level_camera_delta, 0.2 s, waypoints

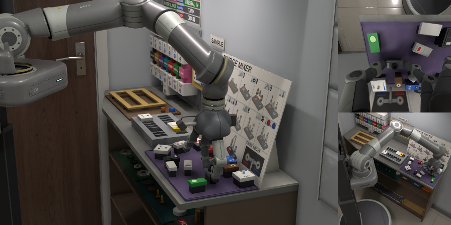R 113 588 1359, -1 100 3, -27 -3 96, 46, tips 0 -35 176, 30 125 157, 0 34 178, -30 125 157. Base. Camera 633, 0 30 95, 100 0 0

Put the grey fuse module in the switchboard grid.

R500497500500500500480t500510498i500498501m500486497r500497503 B500500500
